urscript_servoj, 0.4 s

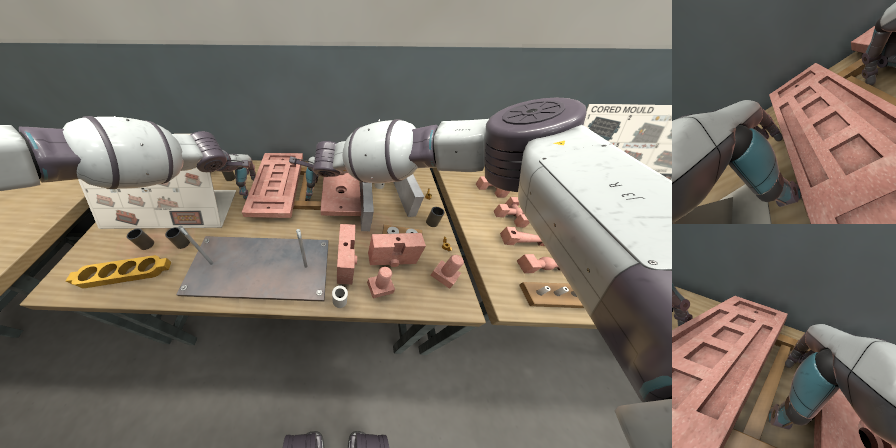R joints 112 16 -113 76 -130 40 -85, 881 104 20, 1 30 -95, 100 -3 0, 51, tips 19 8 153, 20 104 154, 8 54 90. L joints 118 49 -119 86 58 -36 58, 865 332 39, 1 0 -100, -100 2 -1, 56, tips 21 -6 153, 21 -110 154, 8 -54 93. Torso joints 444. Base. Head 0 51. Camera 208 -1 614, 63 0 -78, 0 -100 0
servoj([1.9469, 0.2778, -1.9711, 1.3259, -2.2685, 0.7042, -1.4889]) # right
rq_move(147) # right
set_thumb([0.019, 0.008, 0.153]) # right
set_index([0.020, 0.104, 0.154]) # right
set_middle([0.008, 0.054, 0.090]) # right
servoj([2.0675, 0.8620, -2.0721, 1.4963, 1.0146, -0.6218, 1.0162]) # left
rq_move(136) # left
set_thumb([0.021, -0.006, 0.153]) # left
set_index([0.021, -0.110, 0.154]) # left
set_middle([0.008, -0.054, 0.093]) # left
set_torso([0.444])
set_base([0.000, 0.000, 0.0000])
set_head([-0.0002, 0.8913])

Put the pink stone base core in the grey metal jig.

servoj([1.9373, 0.2766, -1.9684, 1.3310, -2.3166, 0.7047, -1.4559]) # right
rq_move(182) # right
set_thumb([0.021, 0.014, 0.153]) # right
set_index([0.021, 0.103, 0.154]) # right
set_middle([0.008, 0.054, 0.084]) # right
servoj([2.0496, 0.8665, -2.0461, 1.4849, 1.1086, -0.5602, 0.9822]) # left
rq_move(132) # left
set_thumb([0.025, -0.004, 0.154]) # left
set_base([0.000, 0.000, 0.0006])
